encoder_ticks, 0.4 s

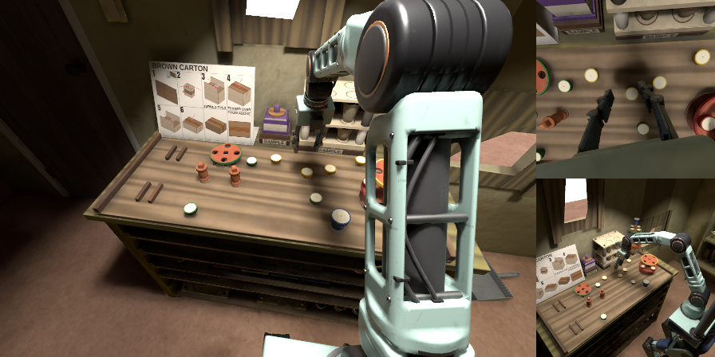R joints -12 31 -2 85 0 51 -1, 631 105 137, 23 2 -97, 20 -98 2, 56. Torso joints 267. Base. Head 8 45. Camera 1 146 606, 70 10 -71, 14 -99 0
1915,2403,2027,3011,2048,2627,2032,56,267,0,0,2048,2137,2561

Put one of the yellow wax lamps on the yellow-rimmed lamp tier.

1869,2546,2053,2817,2042,2725,2036,56,267,0,0,2048,2138,2561
